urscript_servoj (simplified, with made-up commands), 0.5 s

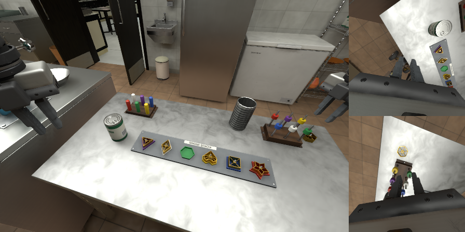R joints 89 65 -82 73 -92 96 -100, 480 -465 146, 0 0 -100, -95 -31 0, 26. L joints 131 73 -109 127 111 -99 90, 315 285 233, 0 0 -100, 59 -81 0, 20. Torso joints 256. Base. Head 3 43. Camera 123 4 452, 73 4 -68, 5 -100 0
right: servoj([1.5472, 1.1335, -1.4396, 1.2680, -1.6087, 1.6728, -1.7490])
right: rq_move(195)
left: servoj([2.2814, 1.2816, -1.9081, 2.2228, 1.9377, -1.7284, 1.5708])
left: rq_move(209)
set_torso([0.256])
set_base([0.000, 0.000, 0.0000])
set_head([0.0511, 0.7493])

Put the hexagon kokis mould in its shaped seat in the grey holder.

right: servoj([1.4342, 1.0427, -1.4514, 0.9600, -1.6314, 1.5326, -1.6782])
set_base([0.000, 0.000, 0.0001])
